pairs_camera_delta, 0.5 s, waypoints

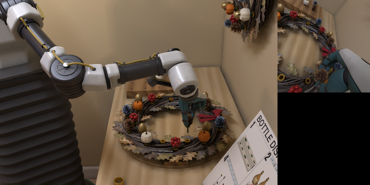R 163 86 1100, 6 88 48, 39 -46 80, 27, tips 15 26 124, 24 67 126, 7 68 125, -10 43 56, -22 42 51. Base. Camera 721, -6 -88 -47

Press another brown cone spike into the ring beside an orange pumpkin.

position x=+0 y=+7 z=+4 rotation rx=-0.3 ry=-0.4 rz=-0.1 grip=-14 thumb thumb_x=+3 thumb_y=+15 thumb_z=-4 index index_x=-1 index_y=-8 index_z=-2 middle middle_x=+0 middle_y=-8 middle_z=-2 ring ring_x=+0 ring_y=-1 ring_z=+0 little little_x=+0 little_y=+0 little_z=+0 | base forward=+0 left=+0 turn_left=+0.0
